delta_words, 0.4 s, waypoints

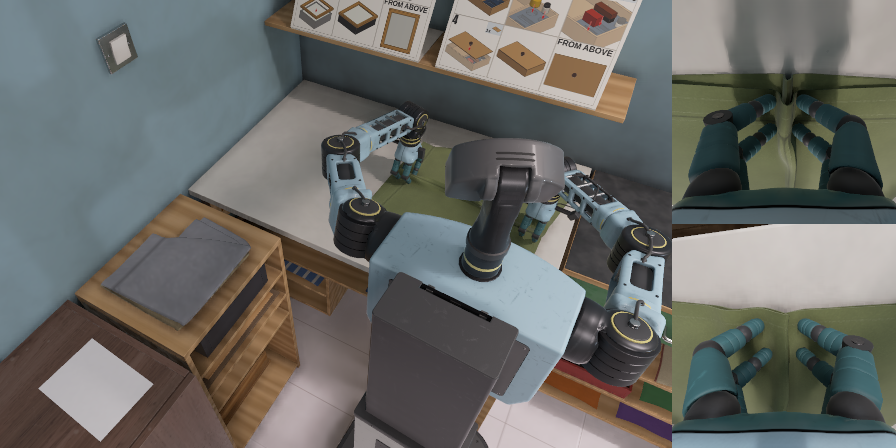R 524 1058 893, 0 100 0, -57 0 -82, 33, tips 19 -28 130, 19 22 128, -19 22 129, -19 -22 129. L 199 1057 1122, 1 100 1, 57 -1 82, 19, tips 18 20 130, 19 -16 129, -19 -16 129, -19 17 130. Base. Camera 1072, -1 75 66, 100 2 0

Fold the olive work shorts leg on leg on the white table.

R down 5 tipaway 0 close 27t500514499i500488500m500488499r500512499 L down 4 tipaway 0 open 22t500509501i500487502m500487501r500511501
